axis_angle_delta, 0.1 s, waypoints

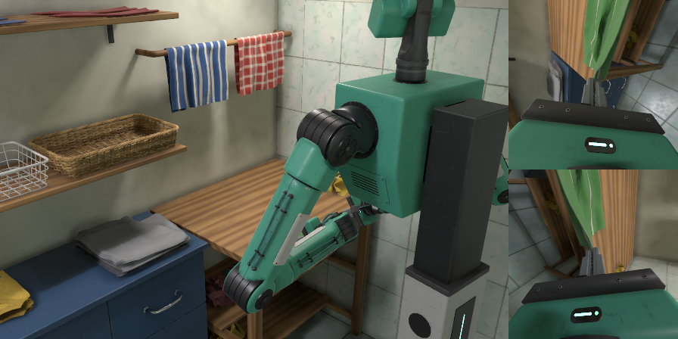R 380 -155 82, 80 14 -58, 58 9 81, 2. L 338 96 80, 80 14 -58, -57 -10 -81, 2. Base. Camera -669 1011 894, 74 -55 -38, -60 -80 0

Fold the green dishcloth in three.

right position: 1.5 0.2 0.5; rotation: -0.18 0.98 0.00 7.1; gripper: 0.0
left position: 1.6 0.6 0.5; rotation: -0.18 0.98 0.00 7.1; gripper: 0.0
base: 0.0 -0.1 0.0
